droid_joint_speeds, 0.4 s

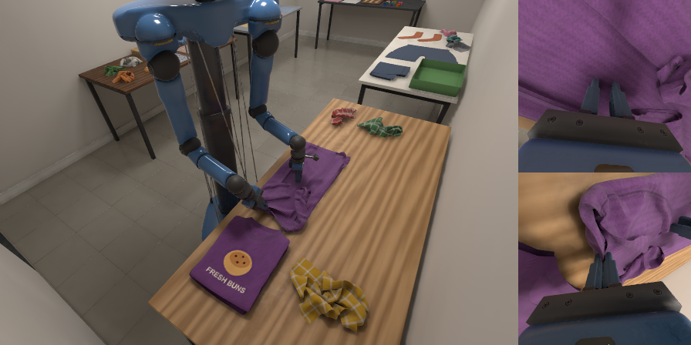R joints -16 0 93 29 -81 -15, 431 -2 853, 5 52 -85, -49 76 43, 6. L joints 9 -19 108 -2 -85 -140, 330 261 815, 7 5 -100, 75 -66 2, 22. Torso joints 767. Base. Camera 1127 -357 1798, -66 32 -68, 47 88 -4

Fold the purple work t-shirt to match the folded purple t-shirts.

[0.08, 0.00, 0.03, 0.02, -0.06, -0.06, 0.92, 0.00, 0.00, 0.00, 0.00, 0.00, 0.00, 0.77, 0.000, 0.000, 0.000, 0.000]
